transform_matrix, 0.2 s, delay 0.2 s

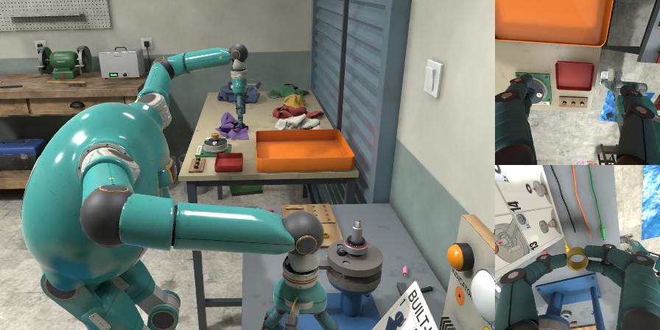R 473 -532 118, 1 0 -100, -97 24 0, 21, tips 0 -21 129, 12 17 131, -12 17 131. L 362 499 252, 1 0 -100, 0 -100 0, 126, tips 0 75 145, 12 -74 147, -12 -74 147. Base. Camera 392 -1140 726, -1 92 -38, 100 0 -2
right matrix: -0.242 -0.970 0.005 0.473 -0.970 0.242 0.003 -0.532 -0.005 -0.004 -1.000 0.118; gripper: 0.021; thumb: 0.000 -0.021 0.129; index: 0.012 0.017 0.131; middle: -0.012 0.017 0.131
left matrix: 1.000 0.002 0.009 0.362 0.002 -1.000 -0.004 0.499 0.009 0.004 -1.000 0.252; gripper: 0.126; thumb: 0.000 0.075 0.145; index: 0.012 -0.074 0.147; middle: -0.012 -0.074 0.147
base: 0.000 0.000 0.000

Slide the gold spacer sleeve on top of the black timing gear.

right matrix: -0.213 -0.977 0.007 0.520 -0.977 0.213 0.004 -0.451 -0.005 -0.006 -1.000 0.188; gripper: 0.006; thumb: 0.000 -0.016 0.127; index: 0.012 0.013 0.129; middle: -0.012 0.011 0.128
left matrix: 1.000 0.002 0.009 0.362 0.002 -1.000 -0.005 0.499 0.009 0.005 -1.000 0.252
